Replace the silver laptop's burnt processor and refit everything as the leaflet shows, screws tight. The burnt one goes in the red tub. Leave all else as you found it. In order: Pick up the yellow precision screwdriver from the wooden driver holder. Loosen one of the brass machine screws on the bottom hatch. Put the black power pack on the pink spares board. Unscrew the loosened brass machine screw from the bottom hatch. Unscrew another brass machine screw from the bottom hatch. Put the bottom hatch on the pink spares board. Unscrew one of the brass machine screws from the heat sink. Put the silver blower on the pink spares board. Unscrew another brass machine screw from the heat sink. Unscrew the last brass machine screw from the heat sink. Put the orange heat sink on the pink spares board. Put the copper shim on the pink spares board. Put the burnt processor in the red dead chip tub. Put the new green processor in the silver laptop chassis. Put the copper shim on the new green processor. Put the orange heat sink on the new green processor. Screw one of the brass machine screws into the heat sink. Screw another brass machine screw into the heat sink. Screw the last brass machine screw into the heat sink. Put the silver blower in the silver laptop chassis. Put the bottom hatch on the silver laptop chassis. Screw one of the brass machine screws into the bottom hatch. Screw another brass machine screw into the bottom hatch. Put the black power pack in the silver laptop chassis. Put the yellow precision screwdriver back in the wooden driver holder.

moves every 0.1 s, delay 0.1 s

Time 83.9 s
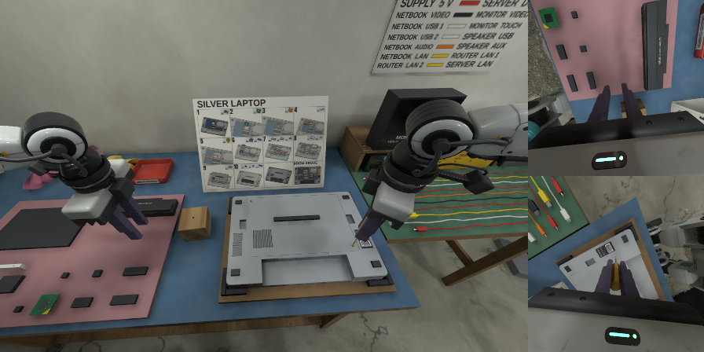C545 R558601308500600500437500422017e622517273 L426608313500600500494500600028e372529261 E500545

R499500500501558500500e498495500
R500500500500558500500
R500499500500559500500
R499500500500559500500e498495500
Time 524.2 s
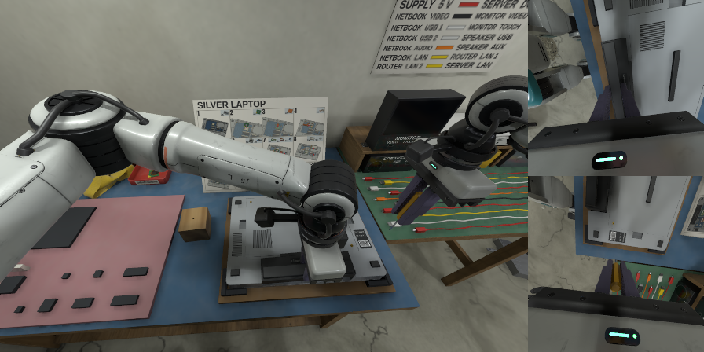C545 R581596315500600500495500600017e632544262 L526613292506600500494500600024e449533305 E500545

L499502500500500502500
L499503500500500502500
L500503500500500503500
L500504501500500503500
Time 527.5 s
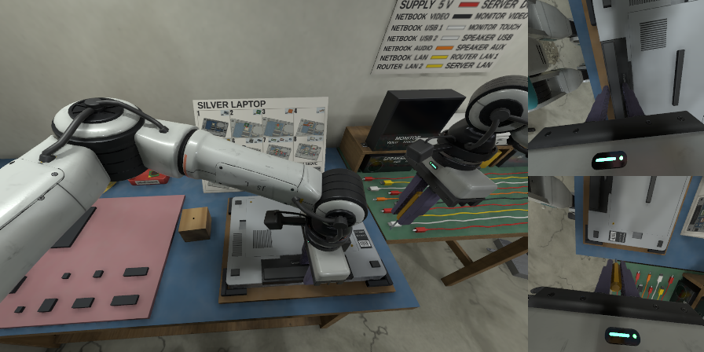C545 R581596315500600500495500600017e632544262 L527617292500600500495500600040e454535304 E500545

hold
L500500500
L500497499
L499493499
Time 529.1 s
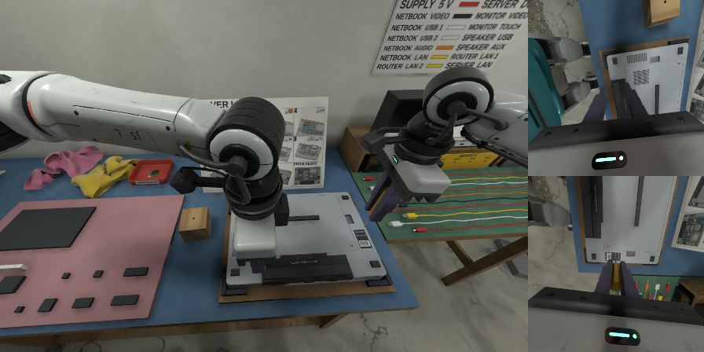C545 R561593316501600500507500600017e622544277 L496593291501600500495500600040e421523301 E500545

R455493500500507501500e474454522 L457496498e459500480
R475496500500504501500e485436505 L476498499
R486497500500503502500e486431495 L486499499
R489498501500504502500e483441493 L486499499
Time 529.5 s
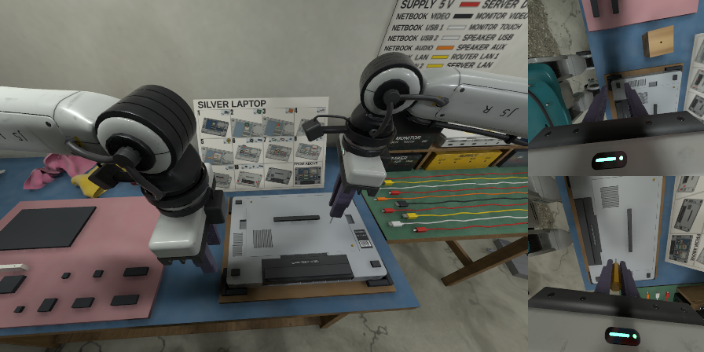C545 R541590316501600500518500598017e610524288 L477591290501600500495500600040e402523292 E500545

R488497502500504501500e480455495 L485498500
R486497501500503500500e478465497 L486498500
R486497501500502500500e477470497 L486499499
R486497501500503500500e478474497 L486499499
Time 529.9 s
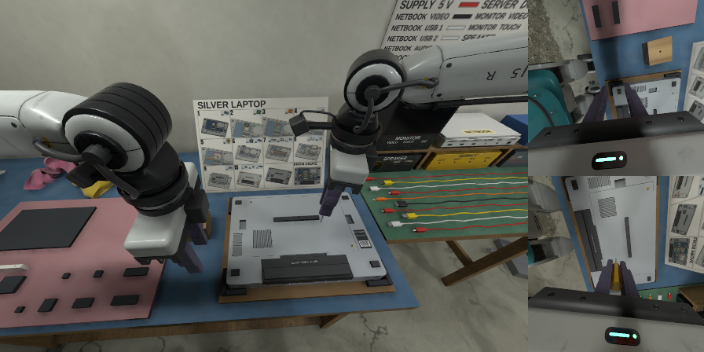C545 R535589316500600500524500597017e601503286 L471590290500600500495500600040e396523288 E500545

R479496501500504501500e469471497 L480497499
R461494501500507500500e442458494 L461495499
R446491502500510500500e422457490 L444493498
R443490502501511500500e424470488 L437492497
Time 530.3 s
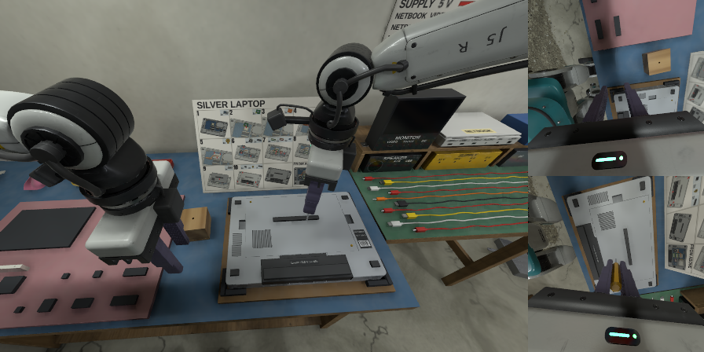C545 R527588317500600499529501596017e584489284 L463589290500600500495500600040e385524279 E500545

R451492501501509500500e439483488 L438492498
R463495501500507501500e455492491 L439492498
R474496501500504501500e471497493 L440492498
R487498500500502501500e487499496 L444493498
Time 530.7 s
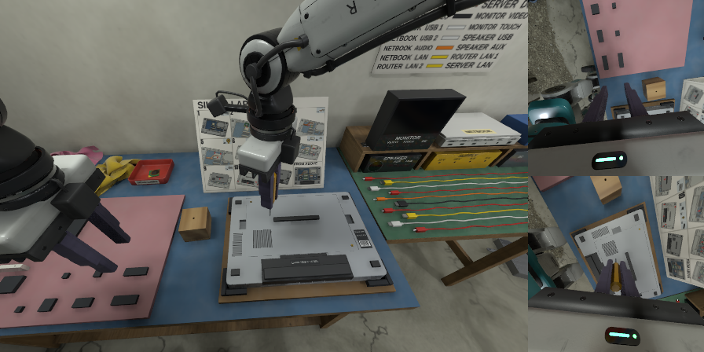C545 R503584318501600500544500590017e556480280 L433586289501600500495500600040e368530252 E500545

Re497499499 L452494498
L464495499
L475496500
L487498500
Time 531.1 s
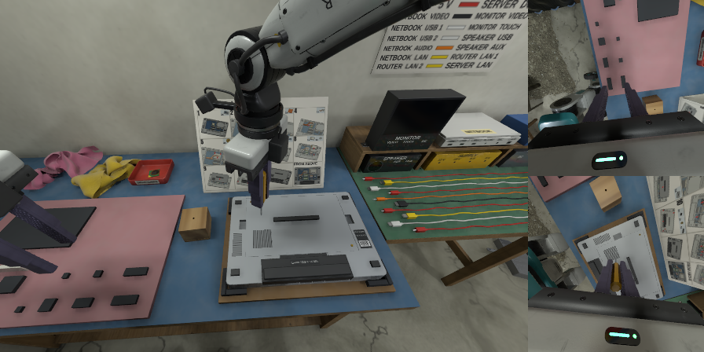C545 R500584318500600500545500589017e553479279 L412583288501600500495500600040e364535233 E500545

hold
L500500501
hold
B500500502
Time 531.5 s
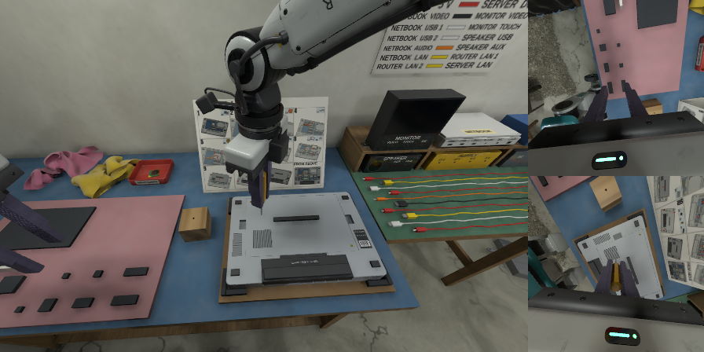C545 R500584318500600500545500589017e553479279 L409582288500600500495500600040e364536231 E500545

B500500514
B500500532
L499500499 B500500548
R498499500 B500500555
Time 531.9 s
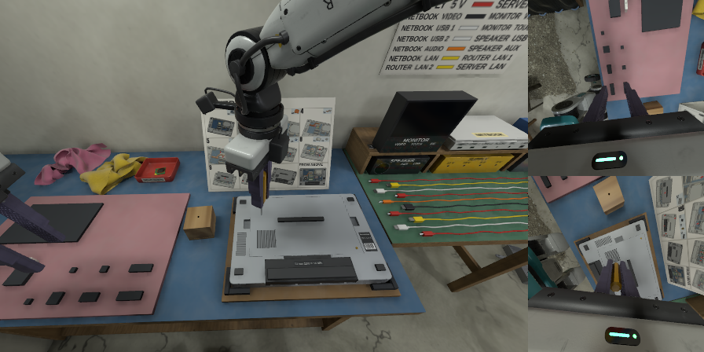C545 R500584318499600500545500589017e553479279 L409582288500600500495500600040e364536231 E500545

L499500499 B500500552
R500500500 L500500500 B500500541
B500500524
L501500501
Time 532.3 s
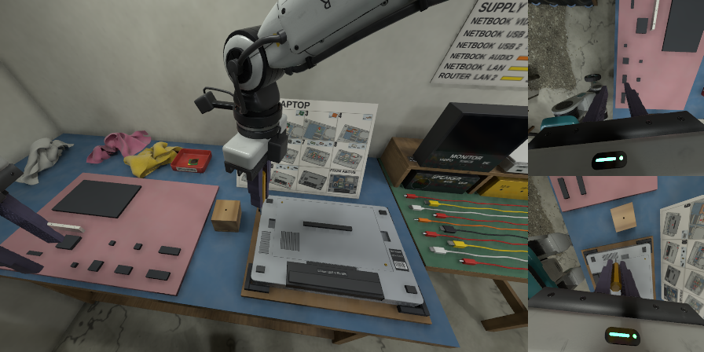C545 R500584318500600500545500589017e553479279 L409582287500600500495500600040e364536231 E500545

R502500500
hold
R500500500
L500500500
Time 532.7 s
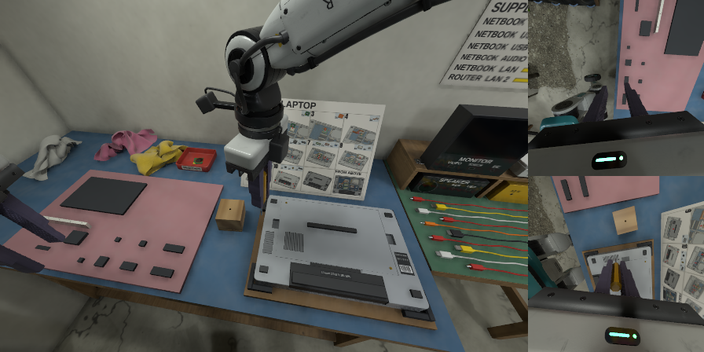C545 R500584318500600500545500589017e553479279 L409582288500600500495500600040e364536231 E500545

hold
hold
R492502506500492500500
R483504512500483500500
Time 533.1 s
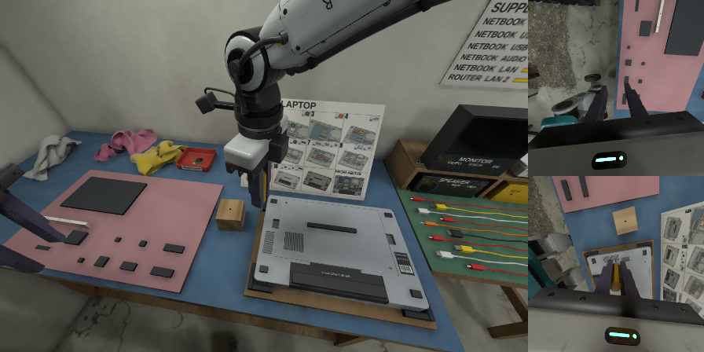C545 R500584318500600500545500589017e553479279 L409582288500600500495500600040e364536231 E500545

R476506518500475500500
R472507521500470500500
R470508522501469500500e483532522
R470508521501470500500e487538523
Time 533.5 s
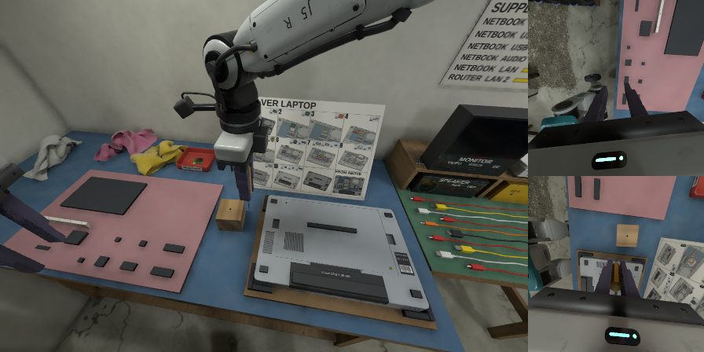C545 R491586325500600499512501599017e547489286 L409582288500600500495500600040e364536231 E500545

R474508519501474501500e489536520
R480510515501479501500e490531514
R489513509501488500500e495523509
R496516503501496500500
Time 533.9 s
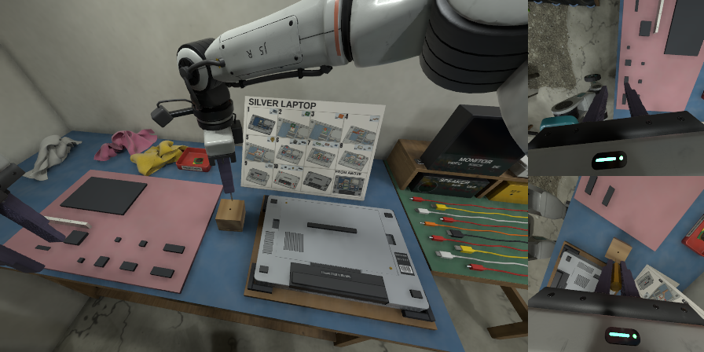C545 R479590333500600500472500596017e541504295 L409582288500600500495500600040e364536231 E500545

R499510501
hold
R500500500
hold
hold
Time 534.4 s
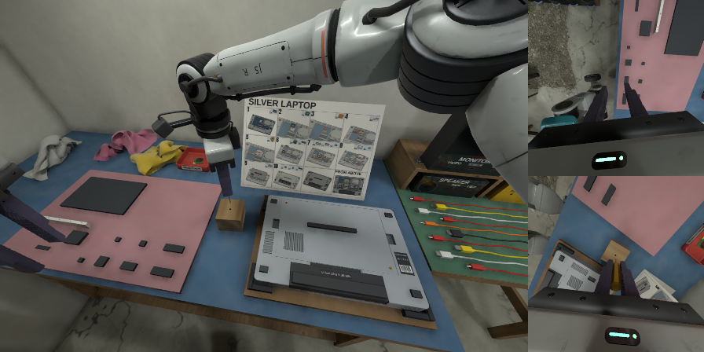C545 R478594334500600500469500595017e541508296 L409582288500600500495500600040e364536231 E500545

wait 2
R499507499
R498513498
R498513498
R499510499
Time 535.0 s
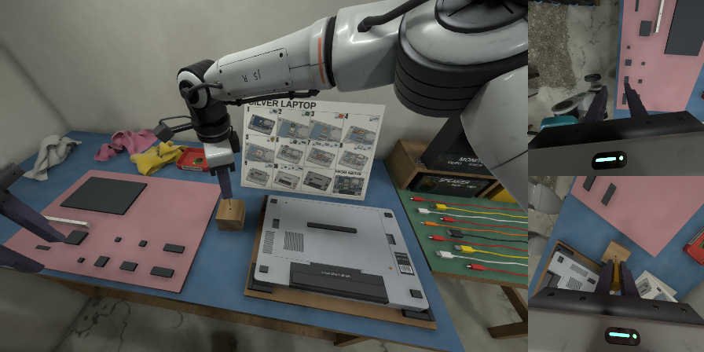C545 R478597333500600500469500595017e540509297 L409582288500600500495500600040e364536231 E500545

R500509499
R500509500e503508504
R500505500
hold
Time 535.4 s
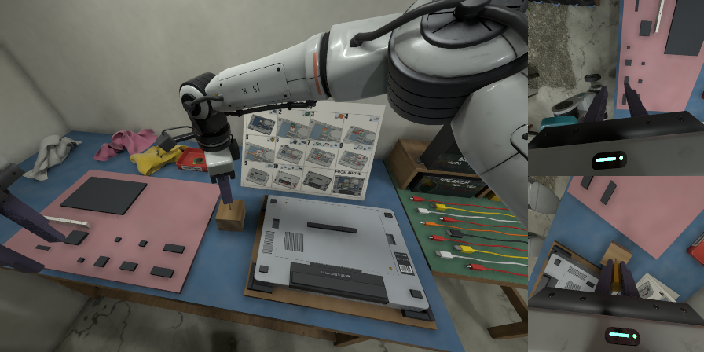C545 R478602333500600500469500595017e540512298 L409582288500600500495500600040e364536231 E500545

R500500500
hold
hold
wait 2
R500507500
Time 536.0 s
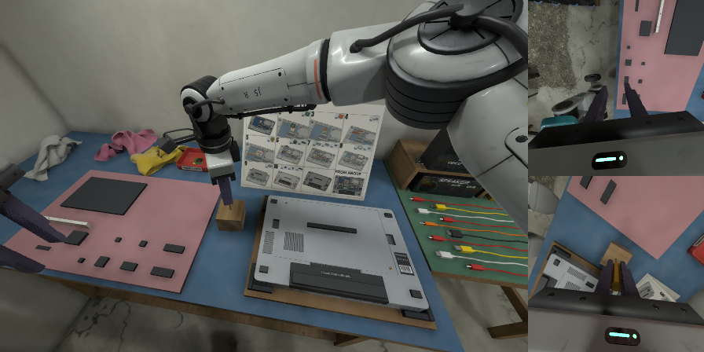C545 R478602333500600500469500595017e540513298 L409583288500600500495500600040e364536231 E500545

R500515500
R500518500e501513504
R500517500e502515505
R500516500e502514504
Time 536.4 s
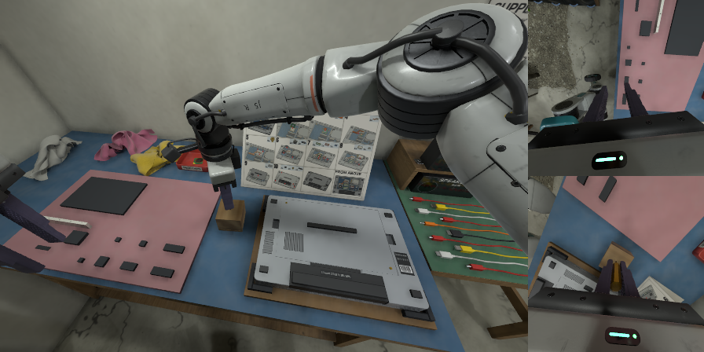C545 R478608333500600500469500595017e540516299 L409583288500600500495500600040e364536231 E500545

R500515500e500511503
R500509500e498506502
R500503500e498500500
Re500500500
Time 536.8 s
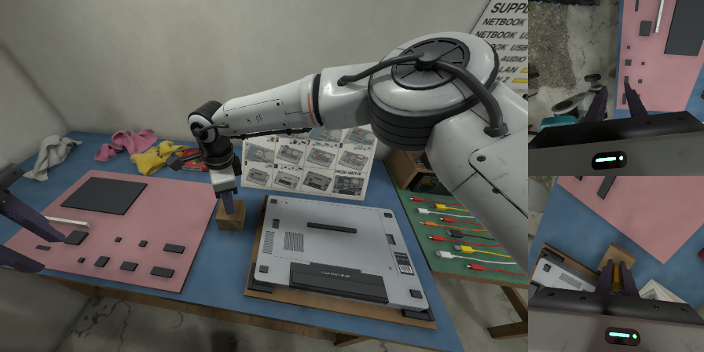C545 R478613333500600500469500595017e540520300 L409582288500600500495500600040e364536231 E500545

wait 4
R500500500
hold
hold
hold
R500500500500500500523
hold
hold
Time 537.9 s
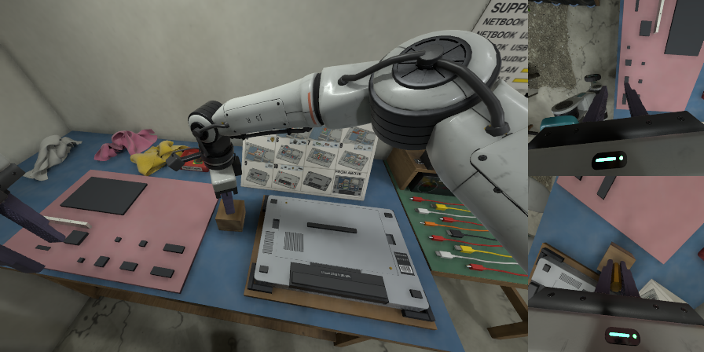C545 R478613333500600500469500595017e541520300 L409582288500600500495500600040e364536231 E500545

hold
hold
hold
R500495500
